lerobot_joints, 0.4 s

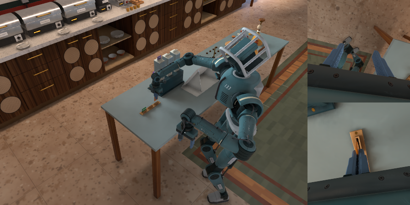R joints 78 47 -100 67 89 -70 -21, 544 -357 77, 1 -1 -100, -68 74 -1, 3. L joints 106 70 -92 110 100 -101 86, 403 336 320, -1 0 -100, 71 -71 -1, 67. Torso joints 441. Base. Camera 591 1180 1362, -1 -75 -66, -100 4 -2
{"right_j1.pos": 78.4, "right_j2.pos": 46.6, "right_j3.pos": -99.8, "right_j4.pos": 67.4, "right_j5.pos": 88.9, "right_j6.pos": -69.8, "right_j7.pos": -20.7, "right_grip.pos": 2, "left_j1.pos": 106.3, "left_j2.pos": 70.2, "left_j3.pos": -92.2, "left_j4.pos": 110.1, "left_j5.pos": 100.3, "left_j6.pos": -100.8, "left_j7.pos": 85.7, "left_grip.pos": 61, "t1.pos": 441.4, "forward.pos": 0.0, "left.pos": 0.0, "turn_left.pos": 0.0}

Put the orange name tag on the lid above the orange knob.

{"right_j1.pos": 90.9, "right_j2.pos": 52.5, "right_j3.pos": -98.8, "right_j4.pos": 75.1, "right_j5.pos": 92.2, "right_j6.pos": -82.1, "right_j7.pos": -20.2, "right_grip.pos": 0, "left_j1.pos": 106.3, "left_j2.pos": 70.1, "left_j3.pos": -92.1, "left_j4.pos": 110.1, "left_j5.pos": 100.3, "left_j6.pos": -100.8, "left_j7.pos": 85.8, "left_grip.pos": 61, "t1.pos": 441.0, "forward.pos": 0.0, "left.pos": 0.0, "turn_left.pos": 0.0}
